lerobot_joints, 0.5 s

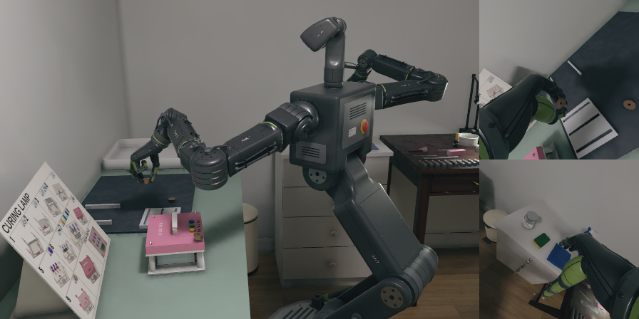R joints 85 130 -64 125 82 -76 39, 219 -564 259, 2 -1 -100, 74 -67 2, 96, tips 15 -12 123, 21 106 124, 4 106 125, -13 107 122, -28 104 102. L joints 22 77 -14 117 50 -85 61, 438 445 147, 1 0 -100, -84 -54 -1, 16, tips 15 -31 124, 24 -63 126, 6 -62 125, -10 -43 56, -22 -42 51. Torso joints 382. Base. Camera -670 1339 661, 60 -74 -31, -78 -62 -2
{"right_j1.pos": 85.0, "right_j2.pos": 130.3, "right_j3.pos": -64.1, "right_j4.pos": 124.7, "right_j5.pos": 82.1, "right_j6.pos": -75.8, "right_j7.pos": 39.0, "right_grip.pos": 100, "right_thumb_x.pos": 15.0, "right_thumb_y.pos": -12.1, "right_thumb_z.pos": 123.1, "right_index_x.pos": 21.1, "right_index_y.pos": 105.7, "right_index_z.pos": 124.2, "right_middle_x.pos": 4.0, "right_middle_y.pos": 106.3, "right_middle_z.pos": 125.3, "right_ring_x.pos": -12.5, "right_ring_y.pos": 106.7, "right_ring_z.pos": 121.6, "right_little_x.pos": -28.2, "right_little_y.pos": 104.4, "right_little_z.pos": 102.2, "left_j1.pos": 21.8, "left_j2.pos": 77.0, "left_j3.pos": -13.6, "left_j4.pos": 117.3, "left_j5.pos": 49.9, "left_j6.pos": -85.1, "left_j7.pos": 61.0, "left_grip.pos": 17, "left_thumb_x.pos": 14.8, "left_thumb_y.pos": -31.4, "left_thumb_z.pos": 124.3, "left_index_x.pos": 23.9, "left_index_y.pos": -62.8, "left_index_z.pos": 125.8, "left_middle_x.pos": 6.1, "left_middle_y.pos": -62.0, "left_middle_z.pos": 124.9, "left_ring_x.pos": -10.3, "left_ring_y.pos": -42.8, "left_ring_z.pos": 56.1, "left_little_x.pos": -22.0, "left_little_y.pos": -41.8, "left_little_z.pos": 50.8, "t1.pos": 381.9, "forward.pos": 0.0, "left.pos": 0.0, "turn_left.pos": 0.0}

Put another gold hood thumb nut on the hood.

{"right_j1.pos": 85.0, "right_j2.pos": 130.3, "right_j3.pos": -64.1, "right_j4.pos": 124.8, "right_j5.pos": 82.1, "right_j6.pos": -75.8, "right_j7.pos": 39.0, "right_grip.pos": 100, "right_thumb_x.pos": 14.9, "right_thumb_y.pos": -12.0, "right_thumb_z.pos": 123.1, "right_index_x.pos": 21.1, "right_index_y.pos": 105.6, "right_index_z.pos": 124.3, "right_middle_x.pos": 3.9, "right_middle_y.pos": 106.3, "right_middle_z.pos": 125.3, "right_ring_x.pos": -12.6, "right_ring_y.pos": 106.7, "right_ring_z.pos": 121.6, "right_little_x.pos": -28.2, "right_little_y.pos": 104.3, "right_little_z.pos": 102.2, "left_j1.pos": 13.4, "left_j2.pos": 107.0, "left_j3.pos": -25.2, "left_j4.pos": 119.3, "left_j5.pos": 64.7, "left_j6.pos": -51.1, "left_j7.pos": 64.6, "left_grip.pos": 1, "left_thumb_x.pos": 17.1, "left_thumb_y.pos": -46.9, "left_thumb_z.pos": 119.3, "left_index_x.pos": 22.1, "left_index_y.pos": -53.5, "left_index_z.pos": 123.2, "left_middle_x.pos": 6.1, "left_middle_y.pos": -54.9, "left_middle_z.pos": 121.8, "left_ring_x.pos": -10.7, "left_ring_y.pos": -42.3, "left_ring_z.pos": 55.8, "left_little_x.pos": -21.5, "left_little_y.pos": -41.6, "left_little_z.pos": 51.0, "t1.pos": 382.0, "forward.pos": 0.1, "left.pos": -0.2, "turn_left.pos": 0.0}
